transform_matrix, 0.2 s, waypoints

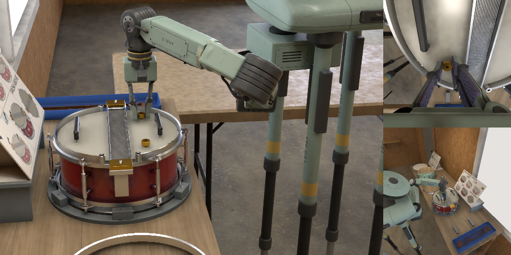R 558 22 996, 0 0 -100, 99 -12 0, 20. Base. Camera 826 1581 1658, -23 -88 -41, -97 25 1
matrix: 0.120 0.993 0.002 0.558 0.993 -0.120 0.001 0.022 0.001 0.002 -1.000 0.996; gripper: 0.020
base: 0.000 0.000 0.000

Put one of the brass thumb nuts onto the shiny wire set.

matrix: 0.120 0.993 0.002 0.558 0.993 -0.120 0.001 0.021 0.001 0.002 -1.000 1.003; gripper: 0.012
